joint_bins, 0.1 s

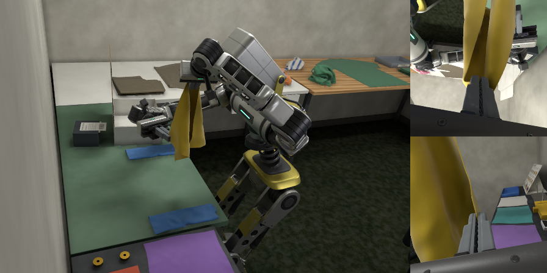R joints 60 17 -47 80 -46 65 -66, 450 77 289, -30 95 4, 95 30 0, 2. L joints 137 38 -100 72 -20 94 -52, 393 108 489, -15 -69 -71, 98 -21 0, 2. Torso joints 356. Base. Camera 790 1038 895, -38 -78 -50, -92 38 11

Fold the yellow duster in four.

130 130 127 129 127 129 131 7 127 129 128 129 127 127 127 7 128 128 128 128
